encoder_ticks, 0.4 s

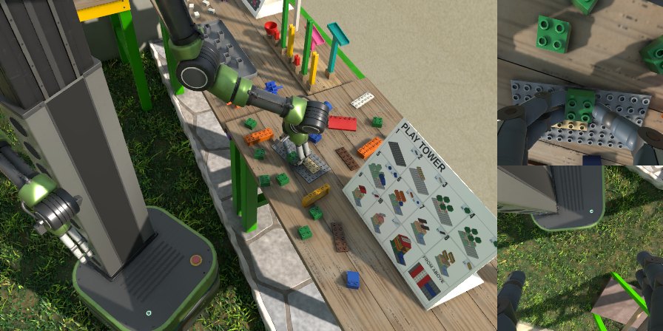R joints 1 -45 112 -1 -107 -1, 72 -222 846, 0 0 -100, 100 0 0, 126, tips 0 -75 146, 12 74 147, -12 74 147. L joints 28 7 65 -26 -100 -42, 375 425 797, 4 0 -100, -96 27 -4, 25, tips 0 20 143, 12 -22 146, -12 -22 146. Torso joints 788. Base. Camera 823 -417 1942, -37 50 -79, 80 60 0
2064,1538,3320,2038,830,2032,126,0,-75,146,12,74,147,-12,74,147,2362,2133,2785,1757,906,1575,25,0,20,143,12,-22,146,-12,-22,146,788,0,0,2048

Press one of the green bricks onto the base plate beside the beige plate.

2063,1538,3320,2038,830,2033,126,0,-75,146,12,74,147,-12,74,147,2364,2145,2751,1758,924,1585,10,0,-5,132,12,3,136,-12,2,136,788,0,0,2048
